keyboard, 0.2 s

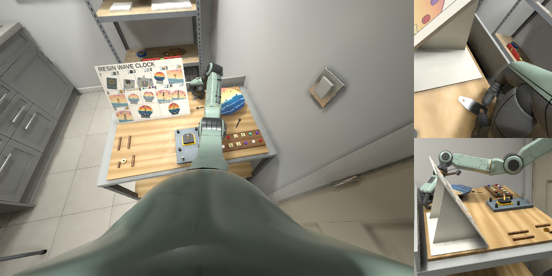R -64 657 740, 0 100 1, -73 -1 68, 6, tips 22 37 129, 24 73 130, 8 52 83, -14 48 74. Base. Camera 666, 0 85 53, 100 0 0

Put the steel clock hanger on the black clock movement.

> x6 middle 0 0 -4 ring 0 1 -2
